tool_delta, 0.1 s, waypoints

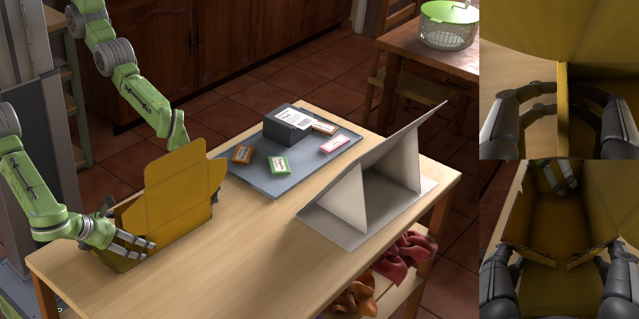R -250 1036 1099, 55 64 53, 70 0 -72, 126, tips 18 -74 146, 18 79 145, -18 67 147, -18 -66 147. L -69 1055 1223, 36 85 -39, -73 0 -68, 5, tips 19 13 129, 18 -9 129, -18 -8 128, -18 14 129. Base. Camera 1068, 1 59 81, 100 -3 0

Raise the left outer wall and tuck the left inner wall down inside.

R500502502501500499495t500503501i500497501m500500500r500501500 L493501507501500500495t500497498i500504498m500504499r500498500 B500500500
